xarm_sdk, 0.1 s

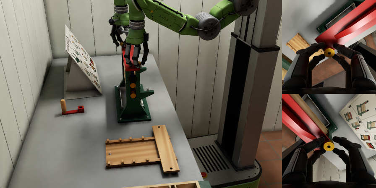R 550 -67 264, 0 0 -100, 71 -70 0, 19, tips 18 -18 147, 18 17 147, -18 18 147, -18 -17 147. L 538 186 265, 2 -3 -100, -69 -72 1, 19, tips 18 17 146, 18 -18 147, -18 -18 147, -18 18 146. Base. Camera 785 1319 763, -20 -85 -49, -97 23 -1
right.set_servo_cartesian([549.9, -67.0, 264.4, 180.0, 0.1, 45.2])
right.set_gripper_position(131)
right.move_thumb(18.5, -18.0, 147.0)
right.move_index(18.4, 17.5, 146.9)
right.move_middle(-18.4, 17.8, 146.9)
right.move_ring(-18.4, -17.4, 146.8)
left.set_servo_cartesian([538.2, 185.5, 265.4, 179.4, -1.9, -43.6])
left.set_gripper_position(129)
left.move_thumb(18.3, 17.3, 146.3)
left.move_index(18.4, -17.9, 146.8)
left.move_middle(-18.4, -18.0, 146.7)
left.move_ring(-18.4, 17.9, 146.4)
base.move(0.0, 0.0, 0.0)

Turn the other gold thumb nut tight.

right.set_servo_cartesian([549.8, -66.5, 264.7, 180.0, 0.2, 44.7])
right.set_gripper_position(78)
right.move_thumb(18.5, -12.0, 147.0)
right.move_index(18.4, 11.5, 146.9)
right.move_middle(-18.4, 11.8, 146.9)
right.move_ring(-18.4, -12.4, 146.8)
left.set_servo_cartesian([538.1, 185.9, 265.4, 179.4, -1.8, -44.1])
left.set_gripper_position(85)
left.move_thumb(18.3, 13.3, 146.3)
left.move_index(18.4, -11.9, 146.8)
left.move_middle(-18.4, -13.0, 146.7)
left.move_ring(-18.4, 12.9, 146.4)
